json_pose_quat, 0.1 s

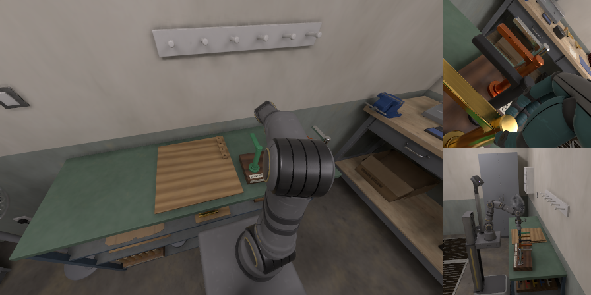R 396 -229 209, -1 0 -100, -9 -100 1, 18, tips 14 22 104, 18 53 106, 4 52 105. Base. Camera 16 138 689, 65 -18 -73, -26 -97 0
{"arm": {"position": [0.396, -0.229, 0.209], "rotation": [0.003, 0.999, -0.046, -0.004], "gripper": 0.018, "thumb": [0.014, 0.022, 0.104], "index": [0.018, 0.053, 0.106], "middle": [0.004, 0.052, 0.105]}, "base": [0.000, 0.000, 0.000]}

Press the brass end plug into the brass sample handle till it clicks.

{"arm": {"position": [0.395, -0.228, 0.212], "rotation": [0.004, 0.999, -0.046, -0.006], "gripper": 0.003, "thumb": [0.016, 0.039, 0.099], "index": [0.017, 0.040, 0.102], "middle": [0.003, 0.048, 0.103]}}
